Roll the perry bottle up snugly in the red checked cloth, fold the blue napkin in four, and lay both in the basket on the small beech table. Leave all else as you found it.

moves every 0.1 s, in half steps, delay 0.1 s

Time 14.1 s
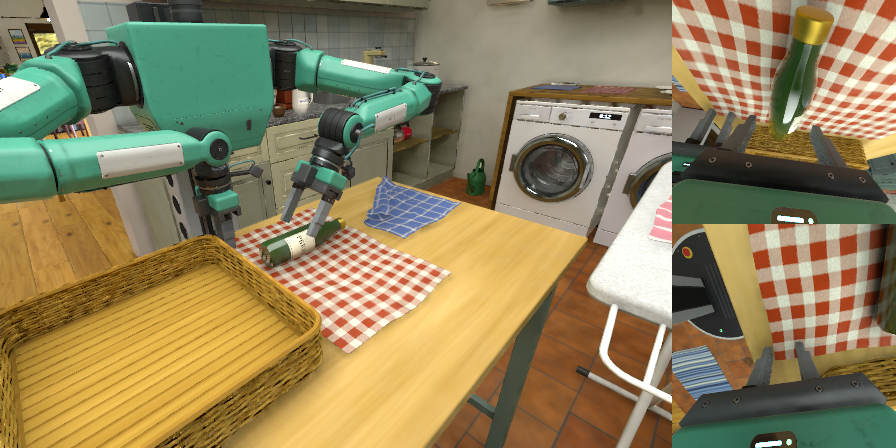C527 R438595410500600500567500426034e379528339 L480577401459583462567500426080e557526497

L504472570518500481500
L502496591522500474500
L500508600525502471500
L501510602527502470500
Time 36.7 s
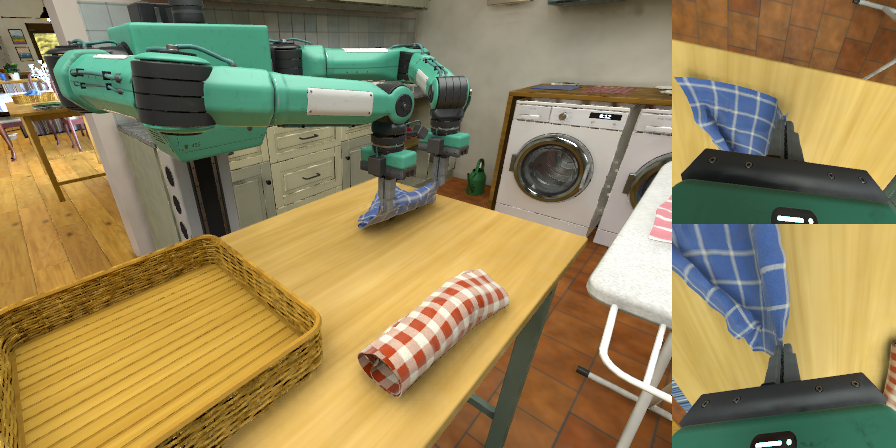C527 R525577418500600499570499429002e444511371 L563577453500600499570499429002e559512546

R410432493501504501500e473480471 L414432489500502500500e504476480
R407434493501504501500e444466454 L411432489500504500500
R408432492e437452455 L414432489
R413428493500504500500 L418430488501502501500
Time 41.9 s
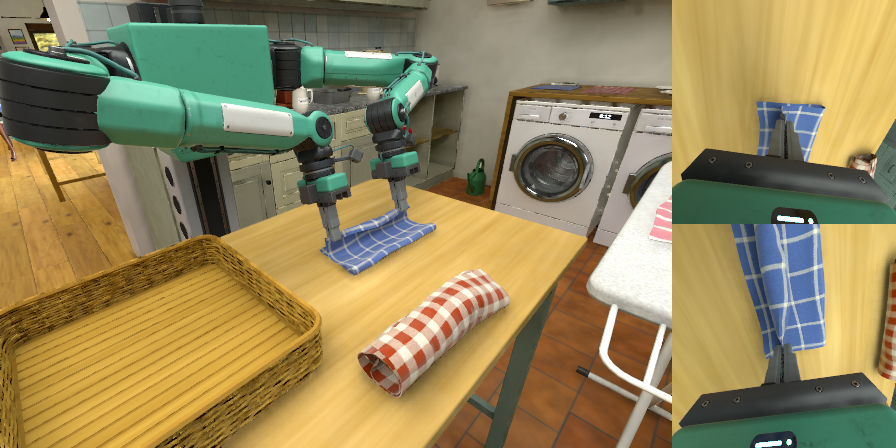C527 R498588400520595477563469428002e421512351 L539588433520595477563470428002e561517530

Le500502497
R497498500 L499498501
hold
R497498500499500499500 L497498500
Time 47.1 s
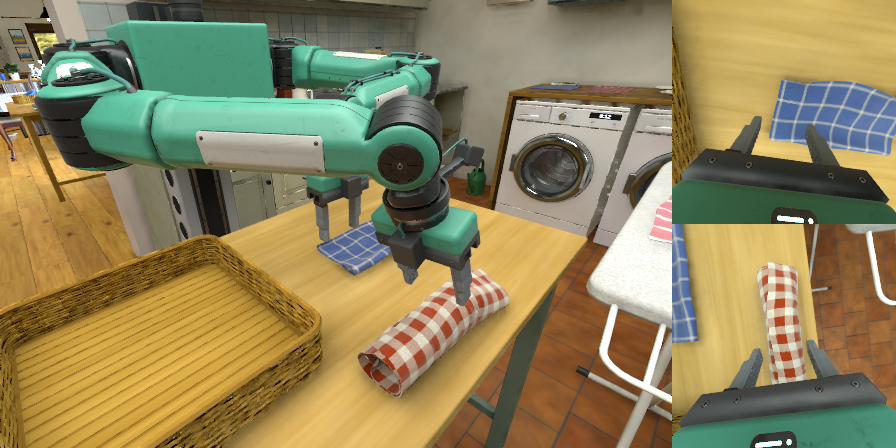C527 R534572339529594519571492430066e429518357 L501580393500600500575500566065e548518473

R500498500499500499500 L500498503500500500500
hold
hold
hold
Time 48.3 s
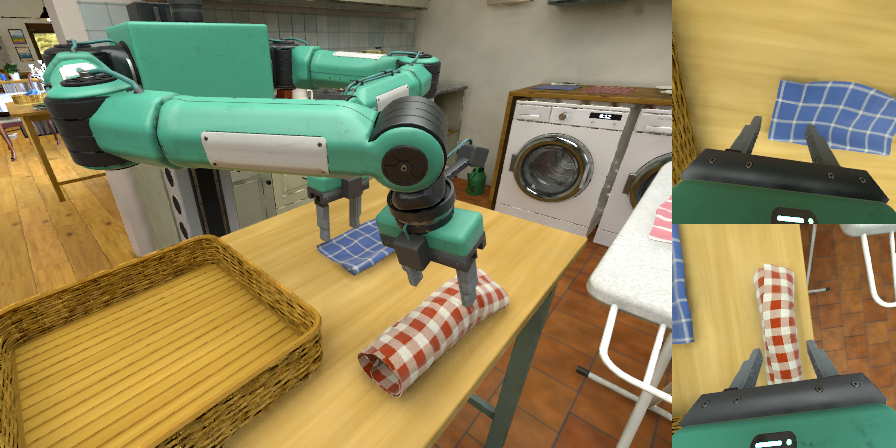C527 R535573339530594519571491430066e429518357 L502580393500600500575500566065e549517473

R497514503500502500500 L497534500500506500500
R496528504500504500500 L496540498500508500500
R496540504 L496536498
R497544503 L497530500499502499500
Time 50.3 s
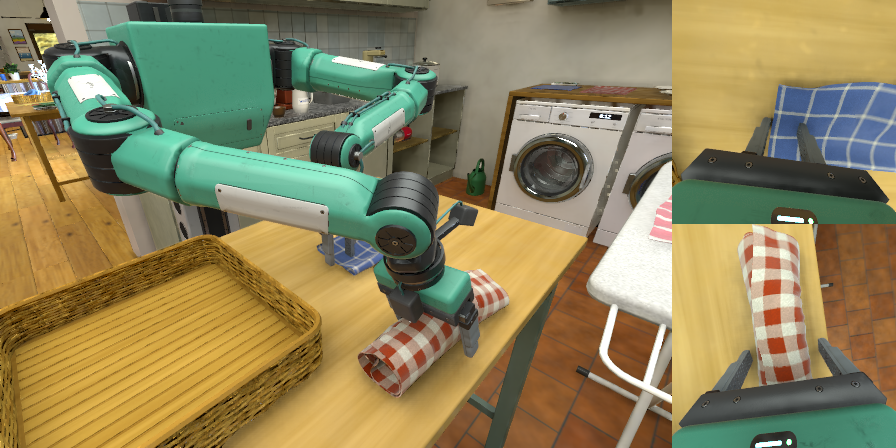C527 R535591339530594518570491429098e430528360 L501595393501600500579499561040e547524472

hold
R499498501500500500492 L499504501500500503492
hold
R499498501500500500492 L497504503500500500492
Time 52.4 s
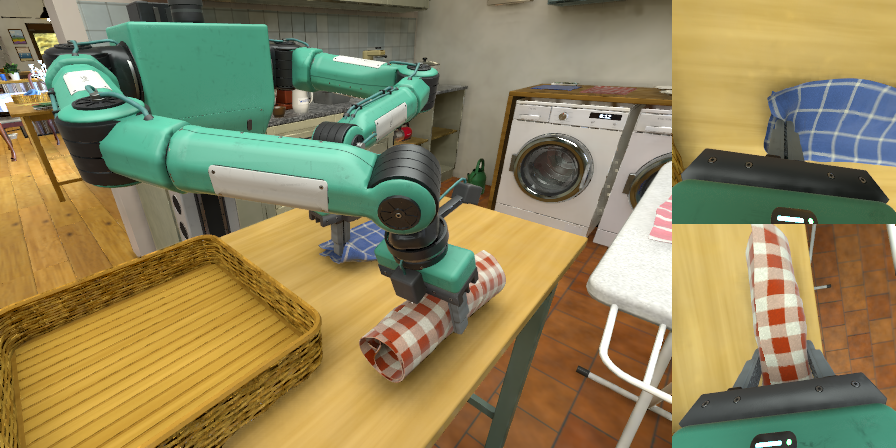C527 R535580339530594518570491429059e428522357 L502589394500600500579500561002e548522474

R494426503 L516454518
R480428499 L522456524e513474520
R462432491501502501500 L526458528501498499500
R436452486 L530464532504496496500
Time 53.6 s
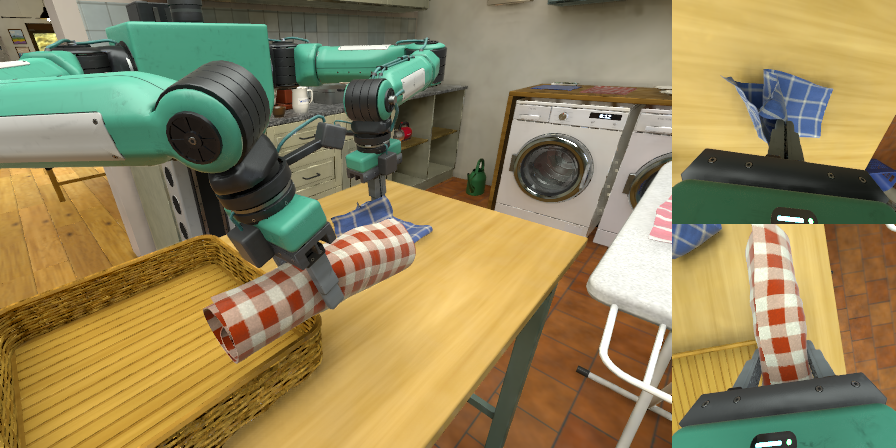C527 R489563327530594517568491428059e381514338 L525576415514598512574482565002e557510491

R399504476 L532524535509498489500
R399502476 L527530529509498492500
R399502476500502500500 L523534525506498495500
R402502476 L520534522503498494500
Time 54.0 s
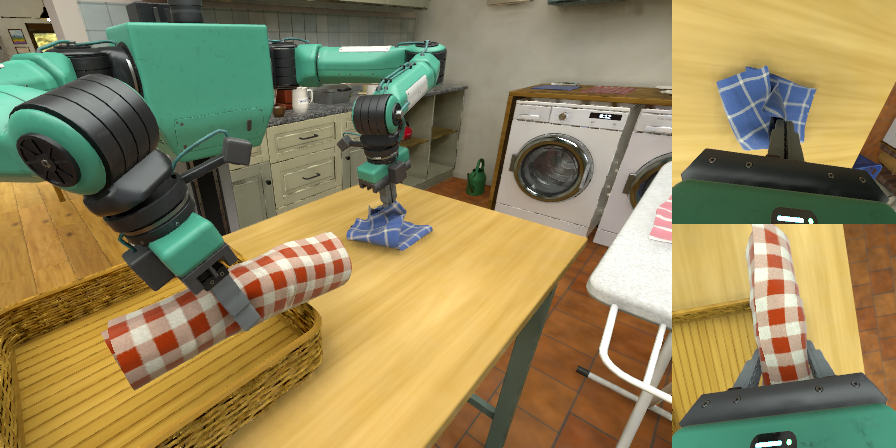C527 R467565321531594517568491427059e360515338 L531583421519596519571473565002e558512494

R406502478 L520534522503498494500
R426500484 L516530518503498494500
R450498489 L514522515
R475498496 L508512509501500499500
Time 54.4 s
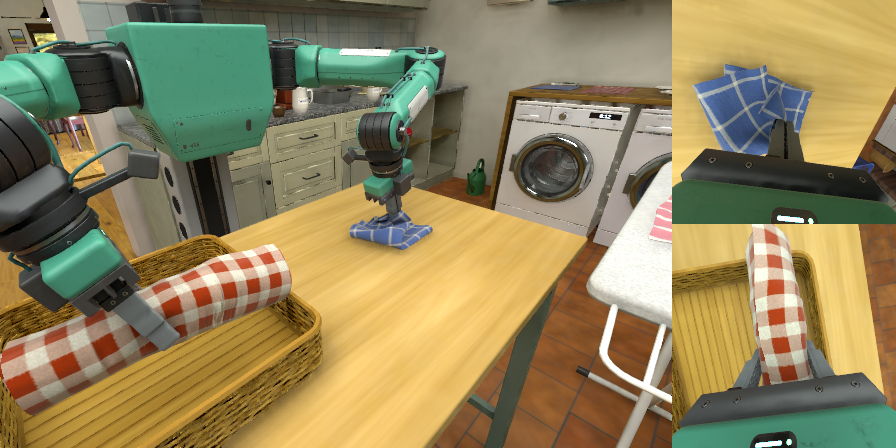C527 R450565317531594517568491427059e346516340 L535589425522595521570470565002e558515497

L503504506501500499500
L500498503
hold
hold
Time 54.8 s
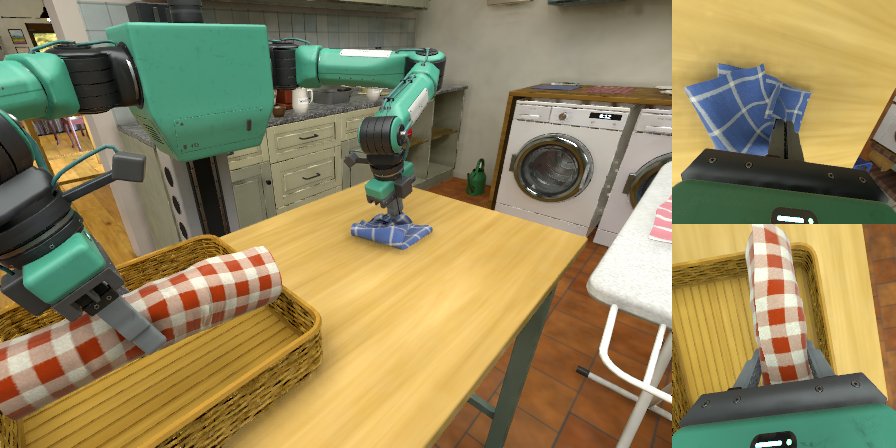C527 R449566317530594517568491427059e345516341 L535590425523595521570469565002e558515496

hold
R503496503
hold
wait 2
R500504503 L494482497496500504500
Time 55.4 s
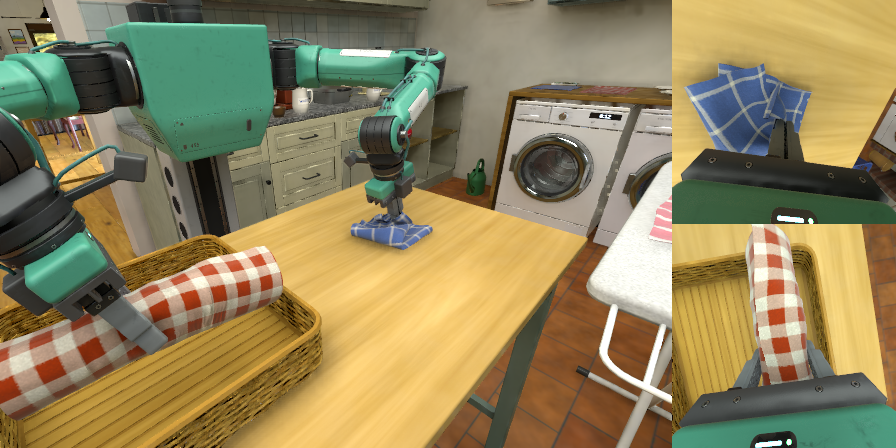C527 R450566317530594517568491427059e345516340 L535590425523595521570469565002e558515496

R501512501 L489464491493500507500
R501522501 L481452485491500508500e501480501
R503528500 L471446478491500511500e499478493
R501532499 L463450469491500511500e496484484
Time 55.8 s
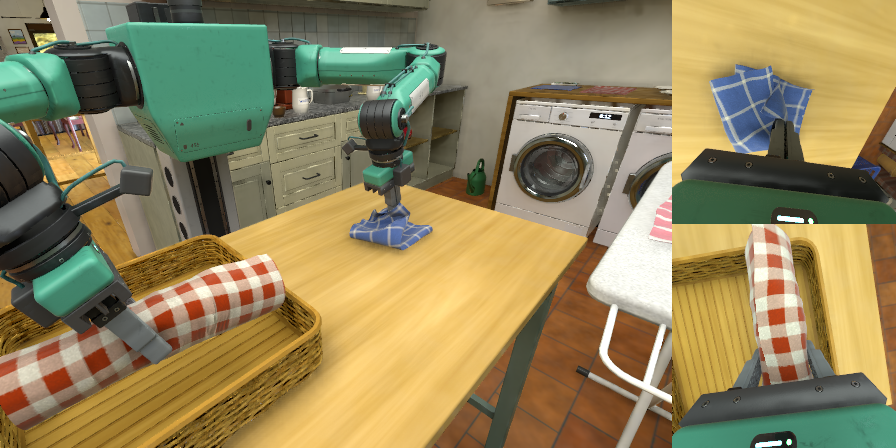C527 R450571316530594517568491427059e346517340 L531580421516597515571478566002e559511497

R503532497 L459456461491500511500e494488473
R501532499 L454468458490500512500
R503532500 L450476454488500511500
R503530500 L447490454488498511500
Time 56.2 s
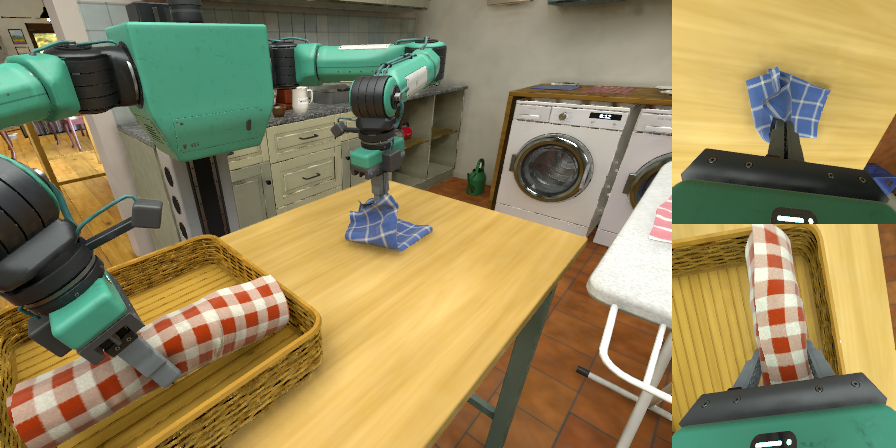C527 R451578316530594517568491427059e347519340 L523574413509599509573488567002e557510493

R503526500 L447502454491500511500
R500522503 L450512454491500508500
R497520506e509500498 L454520458493500507500
R495516507e504500499 L458528466494500505500
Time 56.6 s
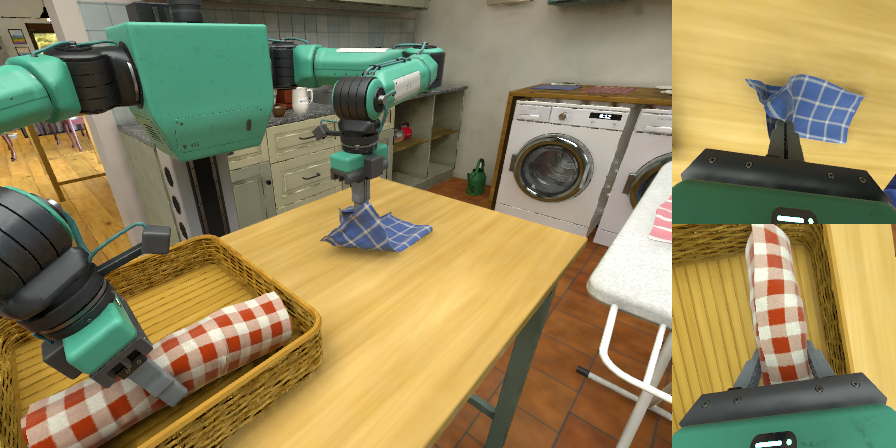C527 R451584315530594517568491427059e348522340 L511575402502600502573497568002e554513484

R495512507 L464532470
R495512507 L470538476e482518465
R495512507 L475540479499500501500
R495510507 L479534484
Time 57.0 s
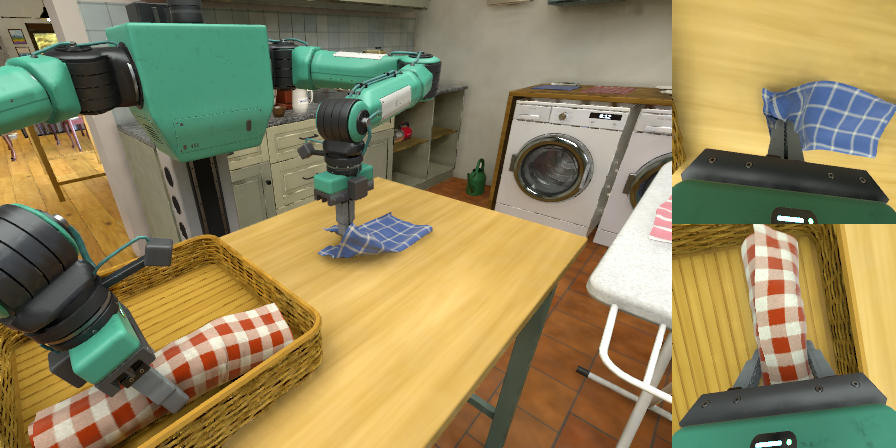C527 R450588316531594517568491427059e347522341 L504583395501600501573499568002e550517476

R498508507 L484528488
L490516495
hold
L501500501
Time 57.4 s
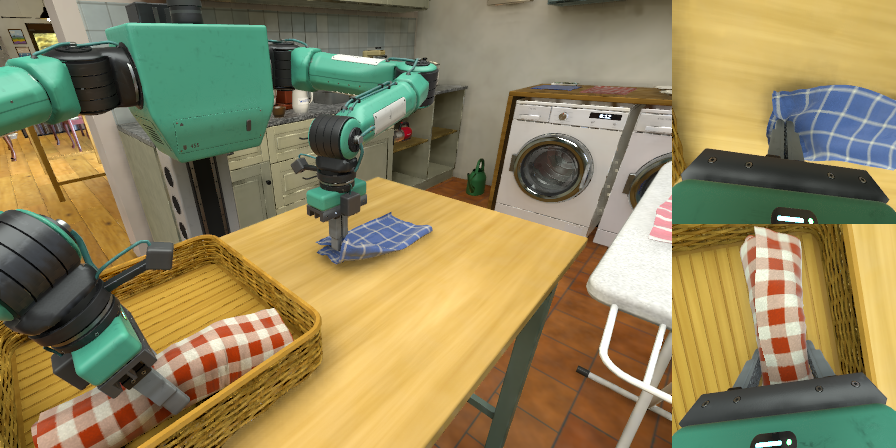C527 R450589317531594517568491427059e347523341 L501588393500600500573500568002e548521472

hold
hold
hold
R498504504501500501526 L500496503500500500540
L500496503500500500540
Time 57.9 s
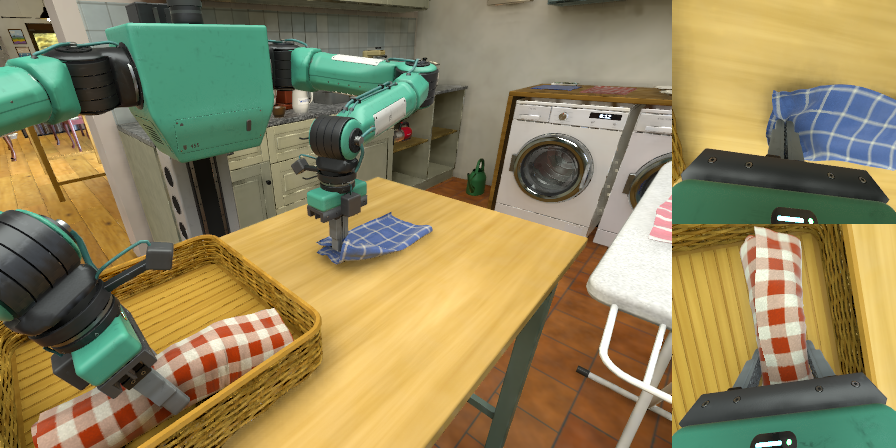C527 R450589317531594517568491427060e347523341 L501588393500600500573500568002e548521472

L499498501499500501540
L500498503499500501522
hold
hold
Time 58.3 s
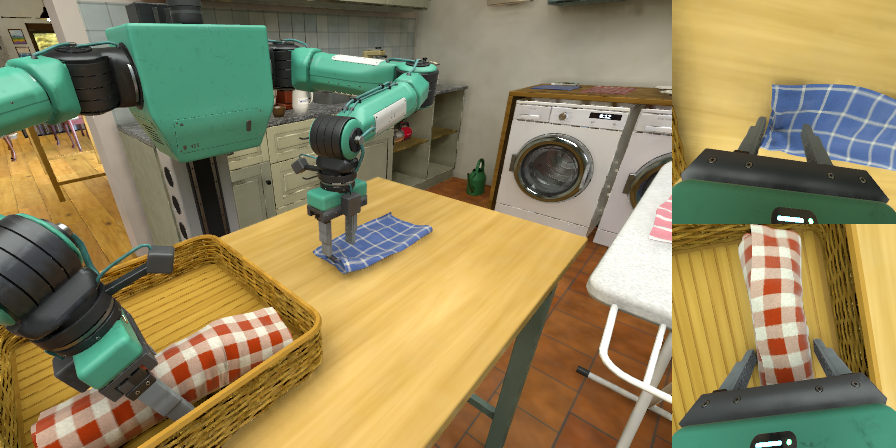C527 R450590317530594518568492427085e347524341 L501588393500600500573500568052e548521472

hold
hold
R499486501 L500502503
R494466500 L501508501
R492446497 L503514503
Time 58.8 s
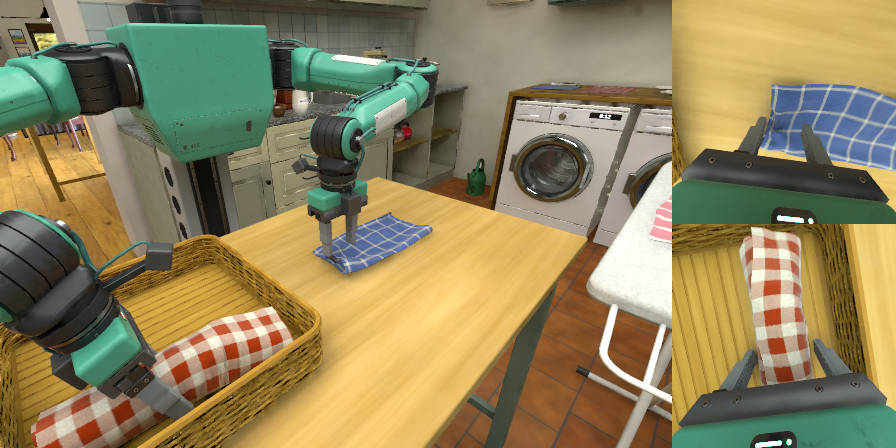C527 R450588317530594518568492427085e347523341 L501589393500600500573500568052e548521472

R487432495 L503518503
R487424495 L503518503
R487420495 L503516503
R489428497 L503516503499500499500
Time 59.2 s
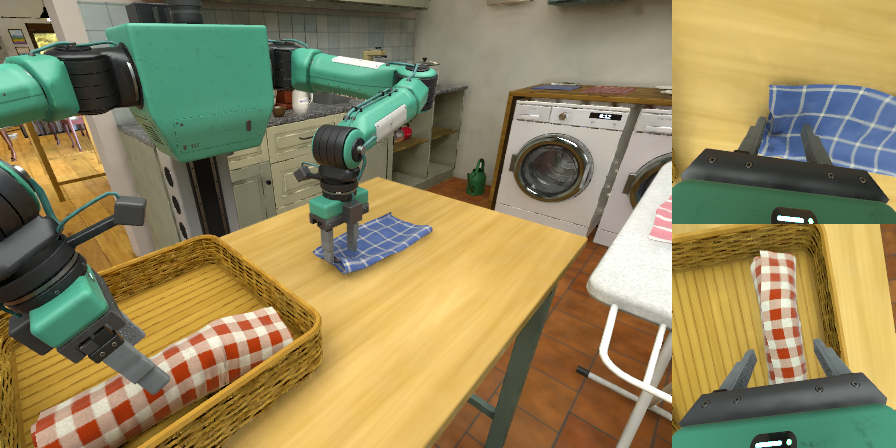C527 R447572315530594517568491427085e343517341 L502593393500600500573500568052e548524473

R492442497 L503514503
R494462500e501480499 L503510503
R499482501e504490499
hold
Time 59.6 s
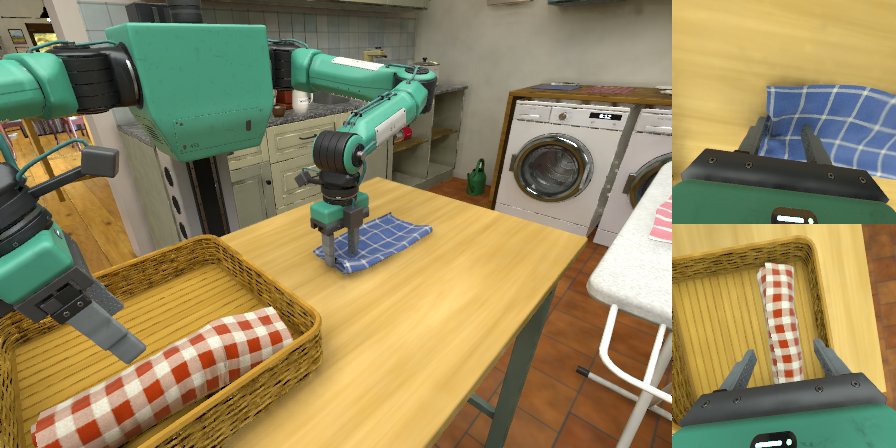C527 R445563314530594517568491427085e342514341 L502595393500600500573500568052e548525473

hold
hold
hold
L500506503500500500492
hold
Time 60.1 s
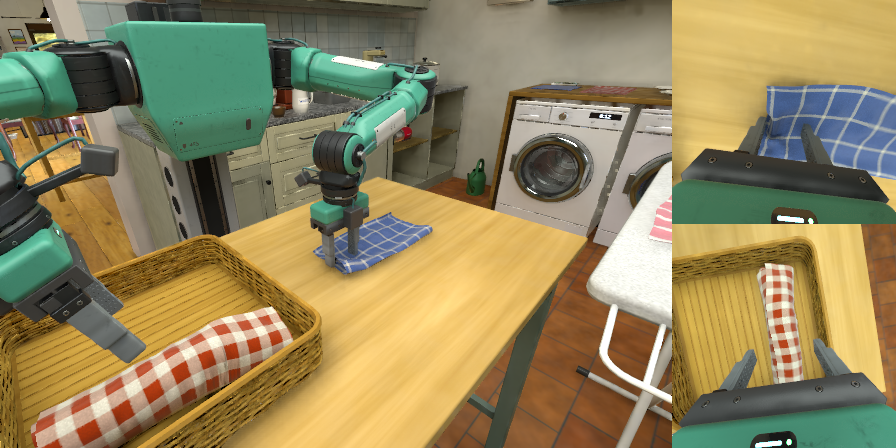C527 R445563314530594517568492427085e343514341 L502595393500600500573500568052e547524473

hold
L501506504499500501492
hold
L500506503500500500492
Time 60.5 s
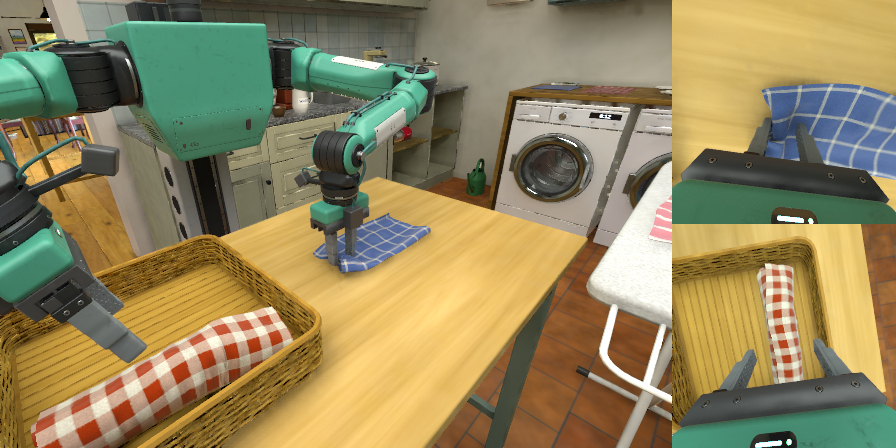C527 R445563314530594517568492427085e343514341 L502595393500600500573500568036e548524473

hold
L499506501500500500492
hold
L500506503500500503492
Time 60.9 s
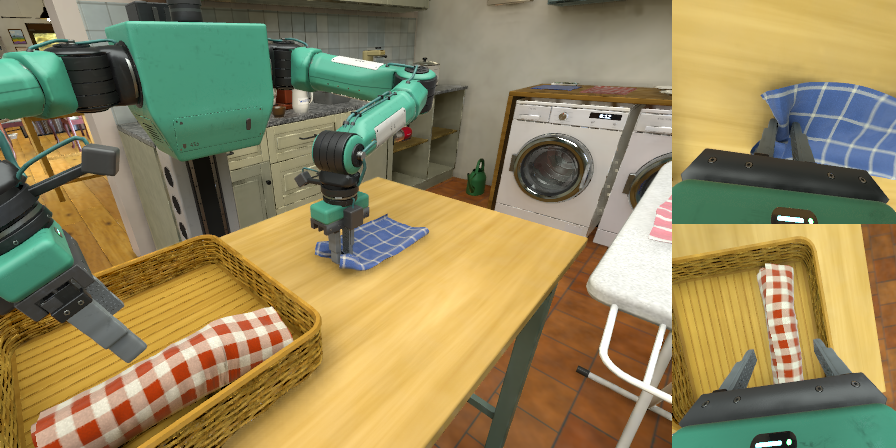C527 R445563314530594517568492427085e343514341 L502595393501600500573499568021e547524472

hold
L500506503499500501495
hold
L500506503500500500497
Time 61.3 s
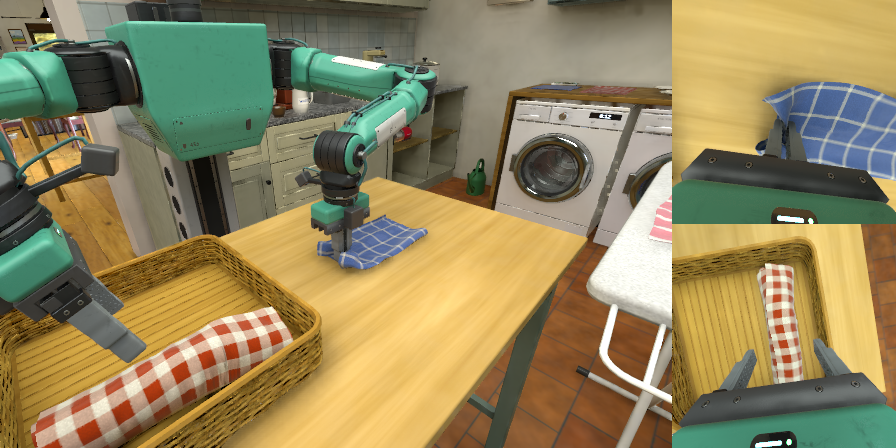C527 R445563314530594517568492427085e343514341 L502595393500600500573500568007e547524473

hold
L500506503500500500497
hold
hold
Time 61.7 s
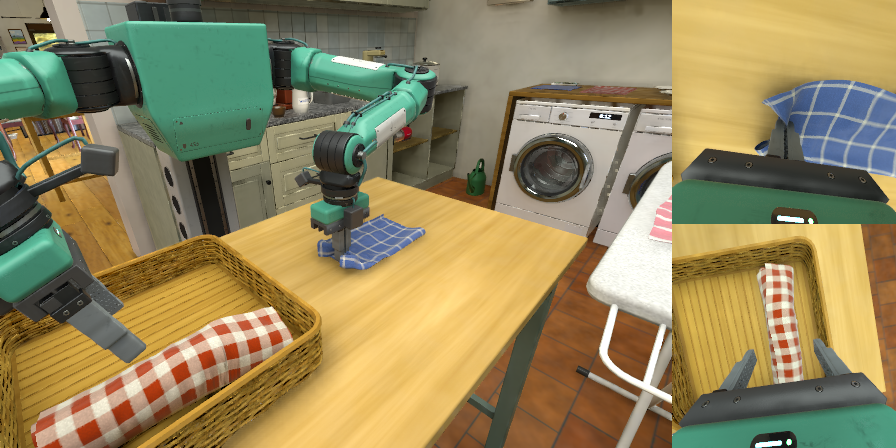C527 R445563314530594517568492427085e343514341 L502595393500600500573500568002e547524472

L503494506
L504484507
L505470509
L505462509
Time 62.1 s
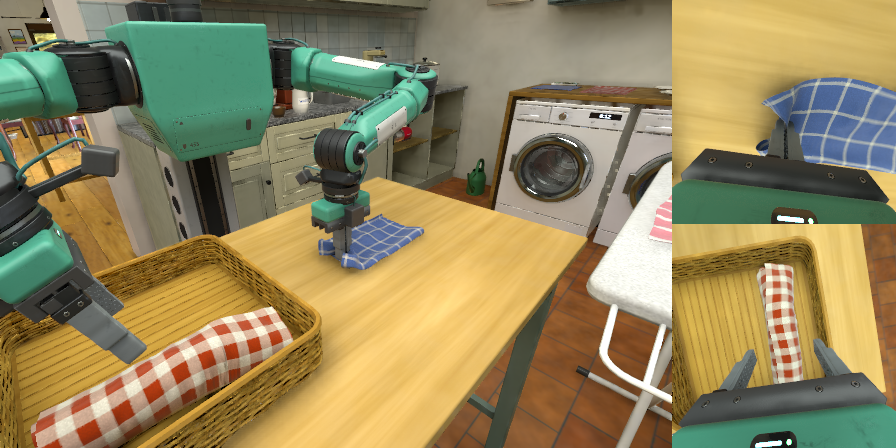C527 R445563314530594518568492427085e343514341 L503593393500600500573500568002e548523474

L505464509
L505474506
L503486503
L500494503
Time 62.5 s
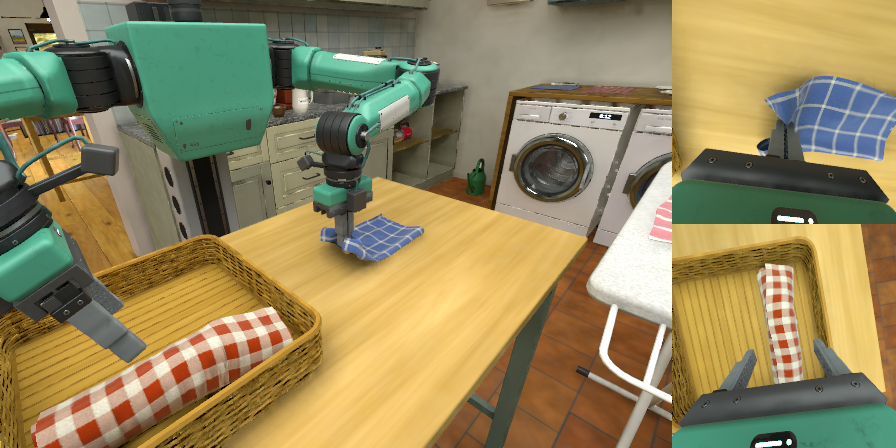C527 R445563314530594517568492427085e342514341 L504586394500600500573500568002e549520475

hold
hold
R510498520500512503500 L509484510
R522498542500526506500 L519470521501500499500e509478513
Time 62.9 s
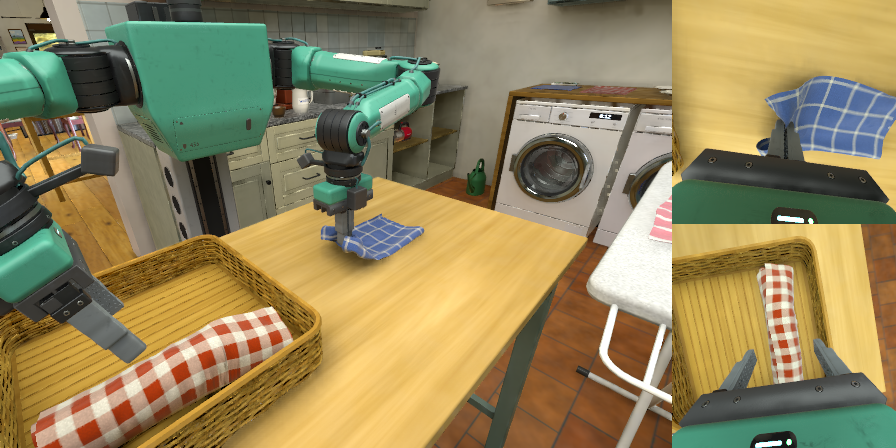C527 R445563314530594517567492426085e342514341 L504586395500600500573500568002e549520475

R537498564501540510500 L528466531504500496500e513472520
R546500580502550511500 L537468537507500493500e514472525
R549500586504554513500 L543474542509500492500
R549500586504556513500e554488488 L546484544509500489500
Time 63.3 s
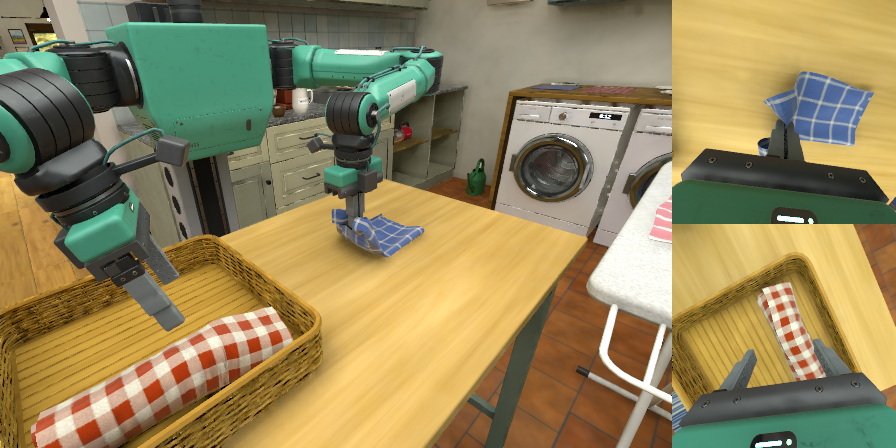C527 R455564331526596508536498407085e348513340 L512578402505600505573494568002e553513481

R550500587504556513500 L546496544512500486500
R549500588504556513500 L546508544513500485500
R547500587504556513500 L543518542513500485500
R549500586504556513500 L539526540512500486500
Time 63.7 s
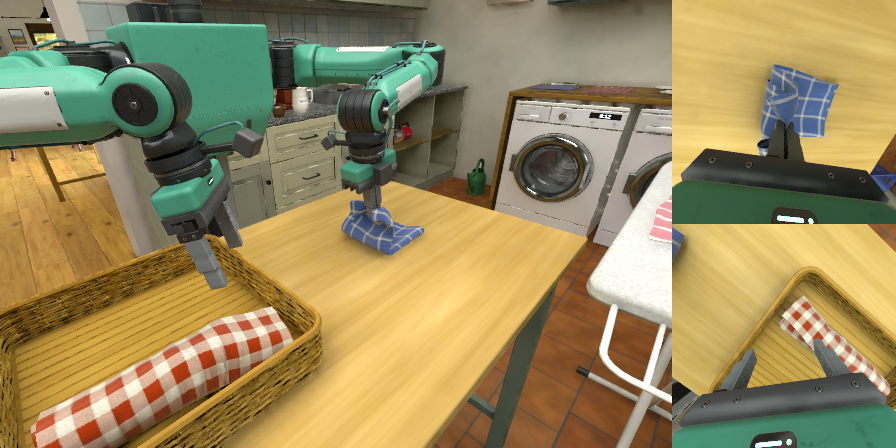C527 R466564350518598501495502400085e363511338 L522580411515598514572480567002e555512486

R547500587504556513500e593490498 L533532533509500489500
R544500584505554512500e593492504 L526538528509500492500
R535500568504542510500e576494506 L520536522507500493500
R525500548501530507500 L516530518505500493500
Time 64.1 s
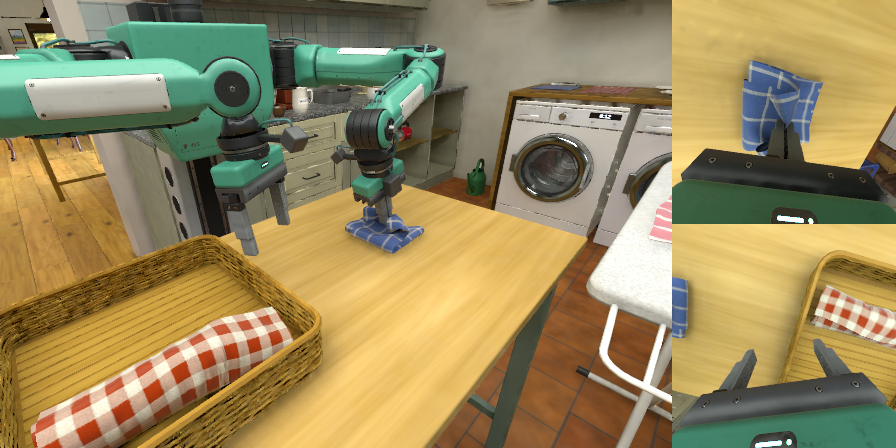C527 R475565367509600499458503409085e382509338 L528588417521596520570471565002e556514488

R512498525500516503500 L508514509
hold
hold
L499498501
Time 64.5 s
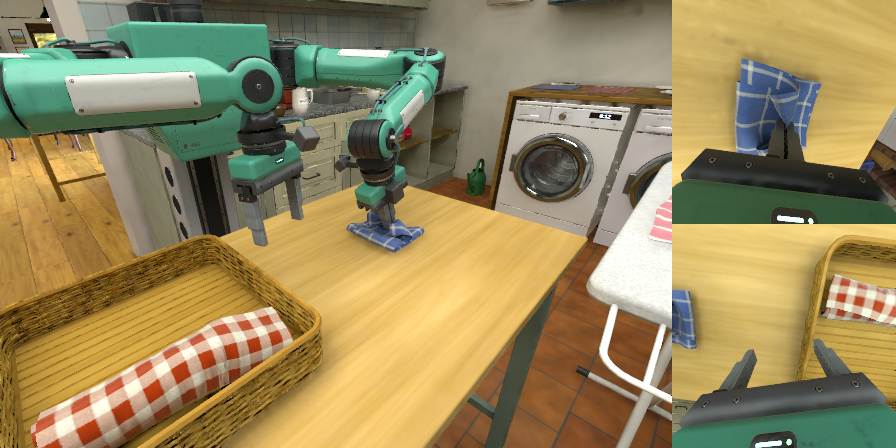C527 R477565370507600499451502413085e385509339 L530590418523595521570469565002e556515488

hold
hold
R499500499 L499498501
hold
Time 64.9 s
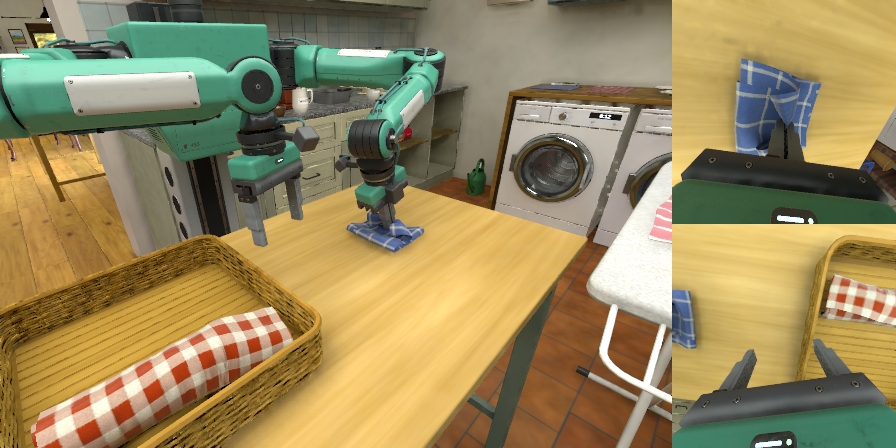C527 R477565370508600499452503413085e385509339 L530590418523595521570469565002e556515488

hold
hold
L499498501500500500540
L499498501500500500540
L499498501500500500540
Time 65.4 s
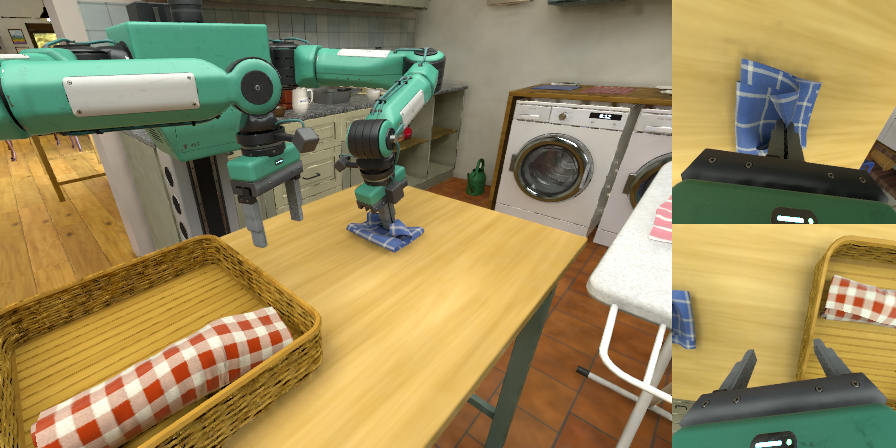C527 R477565369508600499452503413085e385509339 L530590418523595521570469565020e556515488

L499498501500500500534
hold
hold
L499500501499500501500
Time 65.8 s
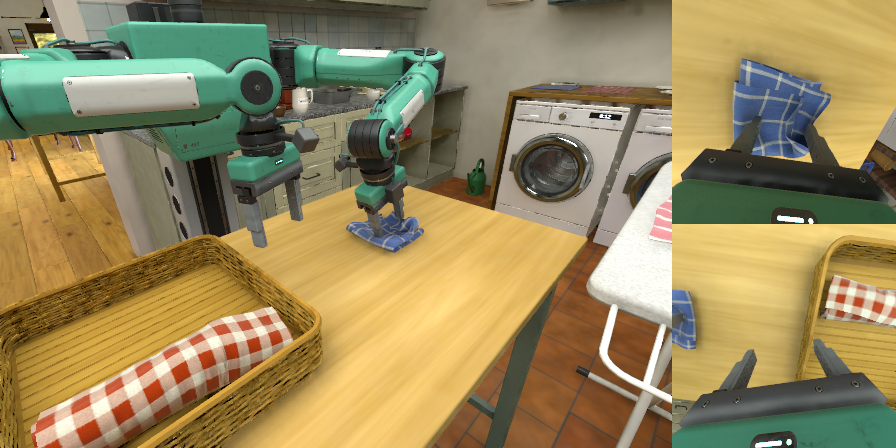C527 R477565369508600499452503413085e385509339 L530590418523595521570469565064e556515488

L499504501491500511500
L499508501481500520500
L499512501475500526500
R501498507 L500510503475500529500
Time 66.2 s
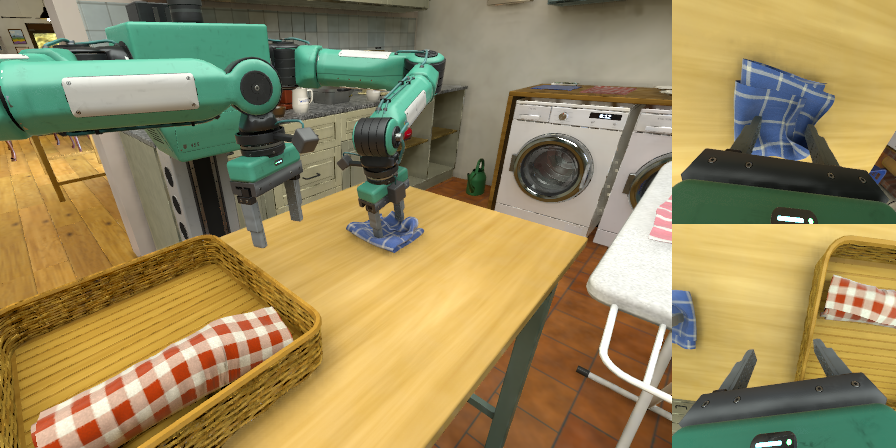C527 R477565369508600499452503413085e385509339 L529591418513598512572483567064e558518497

R512502516501504501500 L515506516481500520500e513510564
R526506528501506501500 L531502531490500509500
R542510543501508501500 L539500540
R551514553500510503500 L545498543
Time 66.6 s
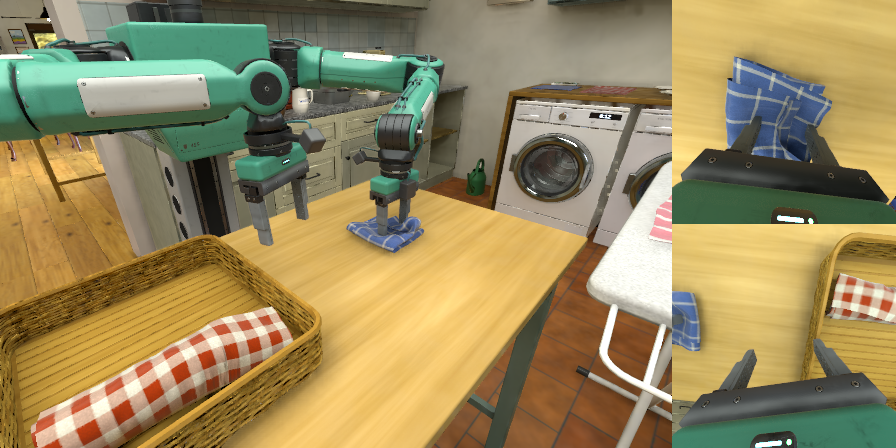C527 R481566374507600499449503414085e393510340 L534593423500600500573500568064e561519511

R556514558500512503500 L546496544
R554514559500512503500 L545494543
R553514558500512500500 L545490543
R554514556500512500500 L545486543e501488545
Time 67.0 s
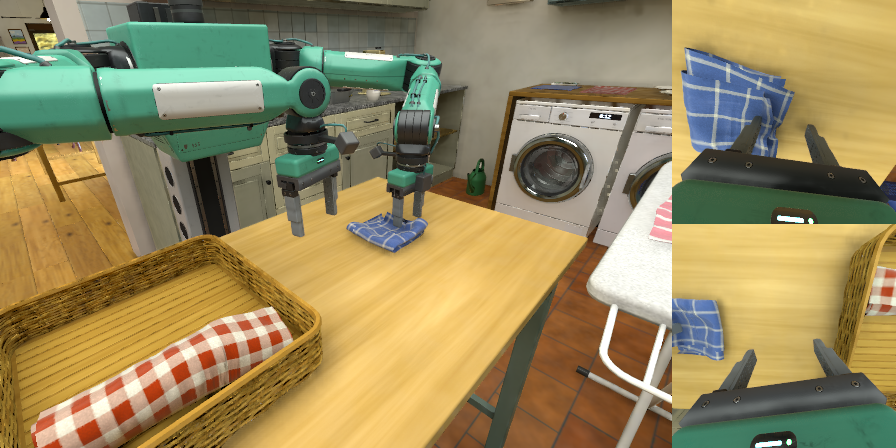C527 R492569385504600499442502418085e406511344 L543592431500600500573500568064e561519520

R554514556501512501500e575504537 L541474541e500484544
R554514556500512503500 L539458540e498480540
R554514556500512503500 L539440537e498474545
R553514558501510501500 L539428537e497472544
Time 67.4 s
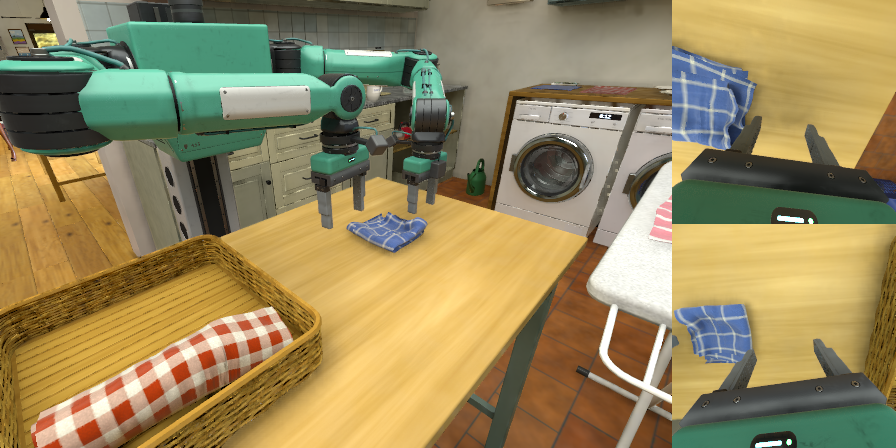C527 R506573399502600499434500425085e426513355 L554586441500600500573500568064e561513534

R554514556501510501500 L537424537
R551512553500512500500 L535426536
R541510544500510500500 L528442528
R528506531500506500500 L520458519
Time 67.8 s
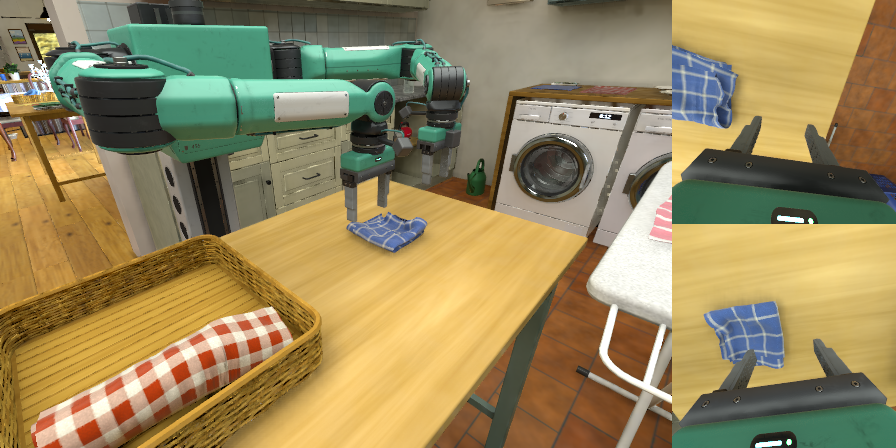C527 R517576409500600500429500430085e436515363 L562572448500600500573500568064e560509541

R514504515 L508478509
R504500504
R497498500
L497498500
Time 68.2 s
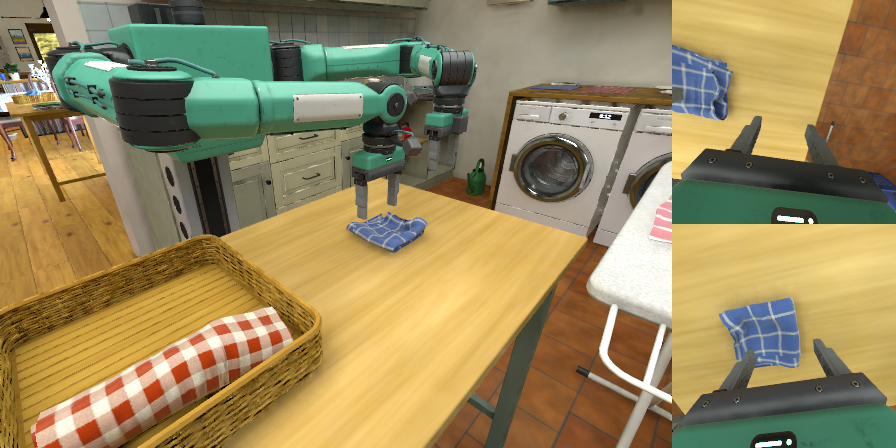C527 R521577414500600500427500432085e441516367 L565566451500600500573500568064e559508543

hold
hold
hold
L496496498
hold
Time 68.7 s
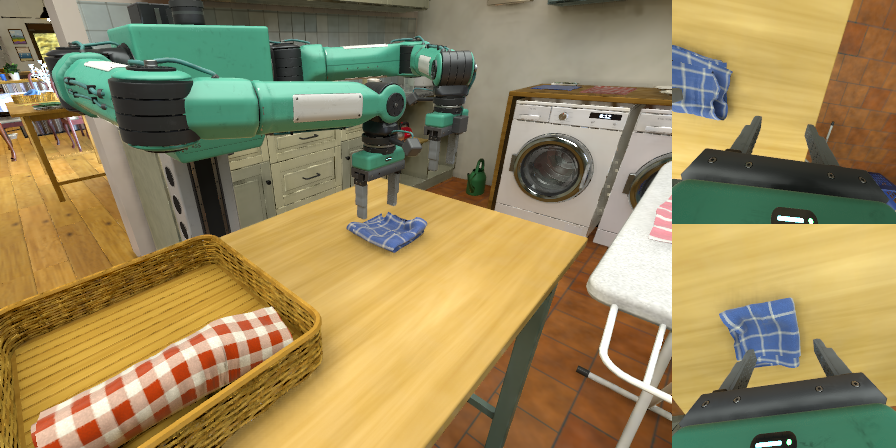C527 R521577414500600500427500432085e441516367 L565566451500600500573500568064e559508544

hold
hold
R493514498500502500460
R490534498500502500460
R489548497500502500466
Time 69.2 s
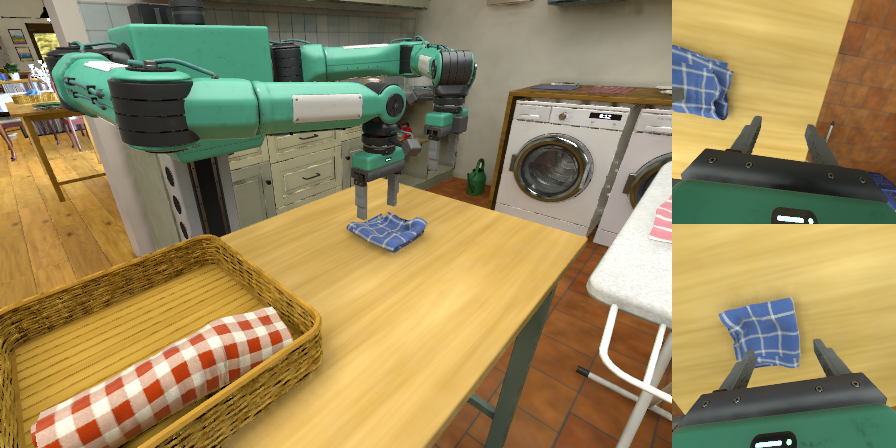C527 R521579414500600500426500432076e440517367 L565566451500600500573500568064e560508543

R487554495
R489548497501502499500
R492540500
R497530500
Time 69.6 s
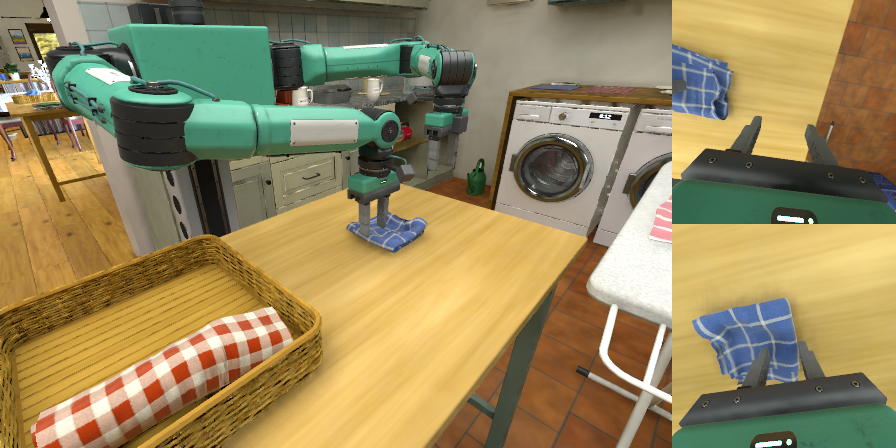C527 R519591413500600501425500433042e439524366 L565566451500600500573500568064e560508543

R497522500
R497512500
hold
hold
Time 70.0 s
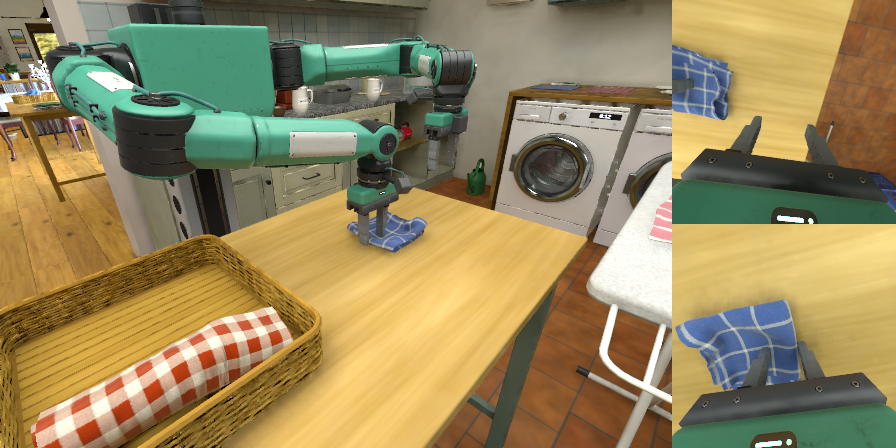C527 R519594413500600501425501433042e438525366 L564566451500600500573500568064e560508543

R497506500499500501500
R497504500499500501492
hold
R497504500499500501492
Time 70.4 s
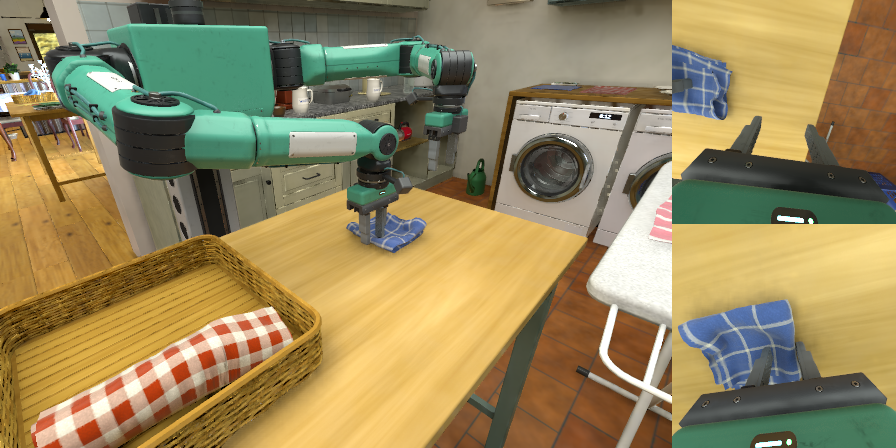C527 R519594413500600501425501433034e439525366 L564566451500600500573500568064e560508543

L497498500
R496504498499500501492
hold
R496504498500500500492
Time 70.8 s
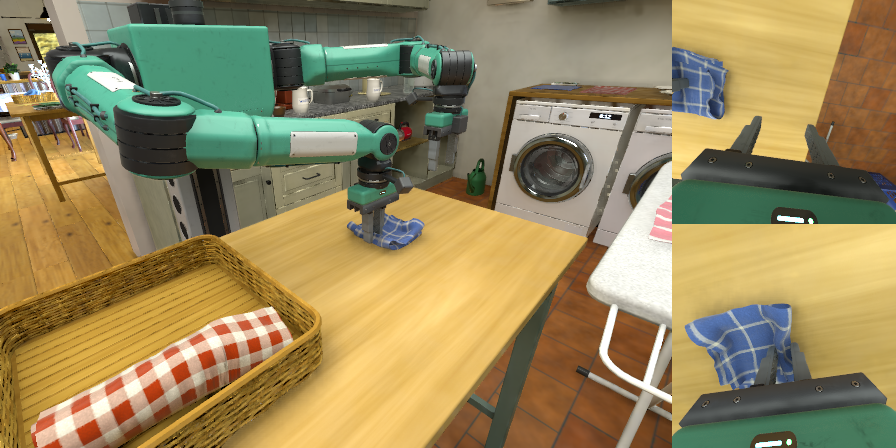C527 R519594413500600500425500433020e439525366 L564566451500600500573500568064e560508543

hold
R496504501499500501495
hold
R499504501500500500497
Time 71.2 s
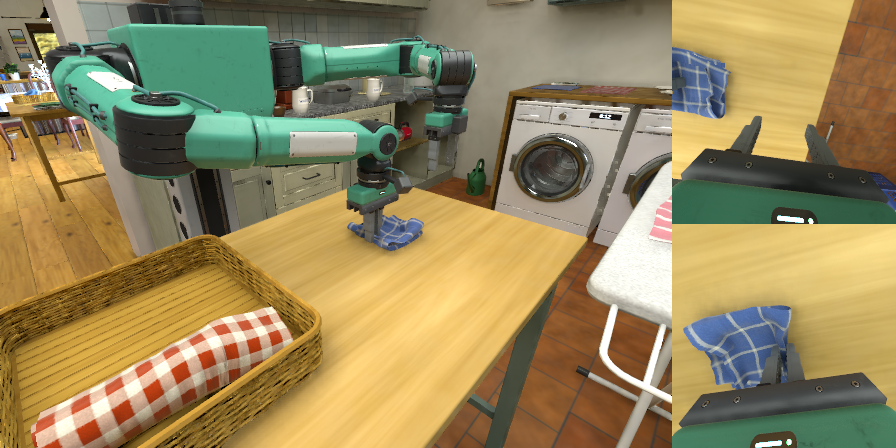C527 R519594413500600500425500434009e439525366 L564566451500600500573500568064e560508543

hold
R497504500500500500497
hold
R497504500500500500497
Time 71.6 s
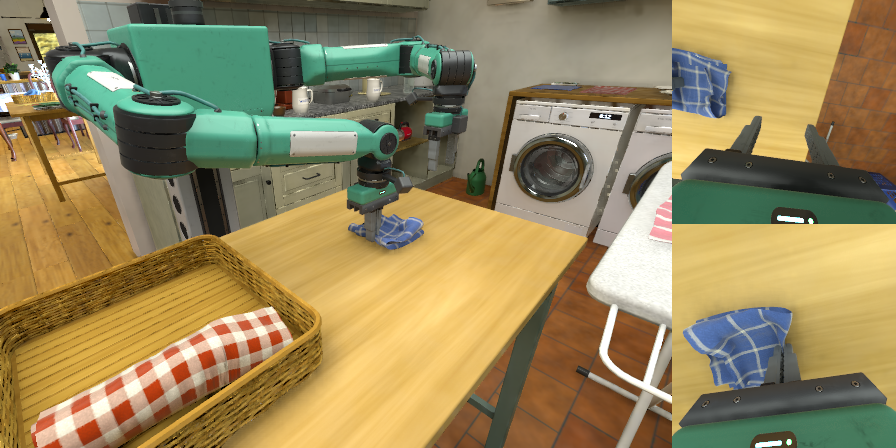C527 R519594413500600500425500434003e439525366 L564566451500600500573500568064e560508543

hold
hold
R500492503
R501478504
R501464504
